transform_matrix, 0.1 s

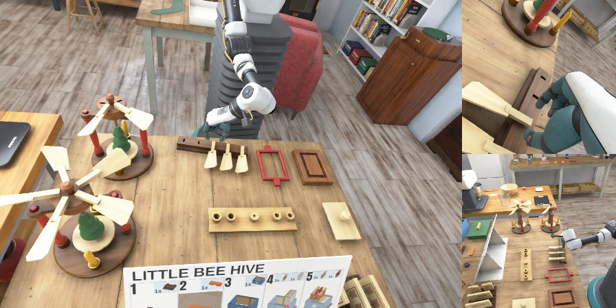R 528 -281 66, 0 0 -100, -29 -96 0, 21, tips 15 22 124, 15 72 126, 6 44 74, -10 40 66, -21 39 60. Base. Camera 1149 -486 714, -61 28 -74, 24 96 17
matrix: 0.957 -0.290 -0.003 0.528 -0.290 -0.957 0.003 -0.281 -0.003 -0.003 -1.000 0.066; gripper: 0.021; thumb: 0.015 0.022 0.124; index: 0.015 0.072 0.126; middle: 0.006 0.044 0.074; ring: -0.010 0.040 0.066; little: -0.021 0.039 0.060
base: 0.000 0.000 0.000

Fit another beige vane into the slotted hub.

matrix: 0.957 -0.290 -0.001 0.528 -0.290 -0.957 0.003 -0.281 -0.002 -0.003 -1.000 0.052; gripper: 0.016; thumb: 0.015 0.026 0.124; index: 0.015 0.067 0.126
